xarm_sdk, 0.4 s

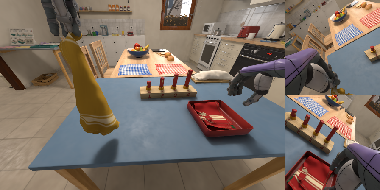R 485 -342 143, 1 0 -100, 100 0 1, 40, tips 15 19 124, 21 74 125, 4 74 125, -12 75 122. L 464 119 333, 2 0 -100, -98 -18 -2, 0, tips 13 -48 123, 23 -46 124, 4 -50 127, -13 -47 122. Base. Camera 235 -4 336, 82 -4 -57, -5 -100 0
right.set_servo_cartesian([484.7, -341.6, 143.0, 179.5, 0.0, 90.0])
right.set_gripper_position(353)
right.move_thumb(15.0, 19.3, 124.1)
right.move_index(20.8, 74.2, 125.3)
right.move_middle(4.0, 74.1, 125.3)
right.move_ring(-12.1, 74.8, 121.9)
left.set_servo_cartesian([463.6, 119.0, 333.0, -179.1, -0.1, -79.7])
left.set_gripper_position(0)
left.move_thumb(12.6, -48.0, 122.5)
left.move_index(23.4, -46.0, 124.2)
left.move_middle(3.8, -49.8, 126.8)
left.move_ring(-12.8, -47.1, 121.7)
base.move(0.0, 0.0, 0.0)

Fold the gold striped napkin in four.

right.set_gripper_position(357)
right.move_thumb(15.0, 18.7, 124.4)
right.move_index(20.8, 74.4, 125.4)
right.move_middle(4.0, 74.0, 125.4)
right.move_ring(-12.1, 74.6, 121.9)
left.move_thumb(16.8, -61.2, 117.5)
left.move_index(20.1, -37.4, 120.1)
left.move_middle(4.7, -41.2, 122.6)
left.move_ring(-12.8, -47.8, 121.7)
base.move(0.2, 0.0, 0.0)
